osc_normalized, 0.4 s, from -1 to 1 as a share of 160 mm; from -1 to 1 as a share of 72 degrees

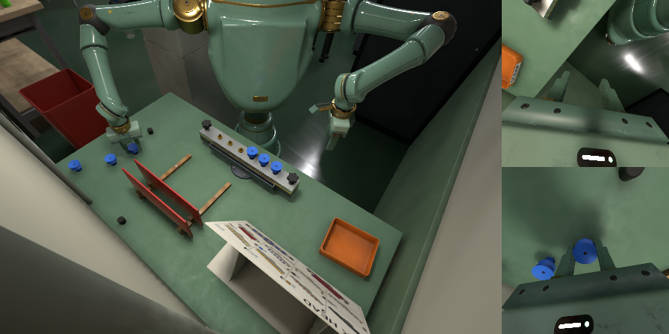R 294 -513 875, 0 -1 -100, -34 94 -1, 36. L 399 217 1032, 0 0 -100, -99 17 0, 56. Base. Camera 954 -85 1657, -58 4 -81, 4 100 2

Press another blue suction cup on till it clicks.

[0.031, 0.264, 0.145, 0.000, 0.002, 0.000, 0.52, 0.000, 0.000, 0.000, 0.000, 0.000, 0.000, -0.01, 0.000, 0.000, 0.000]
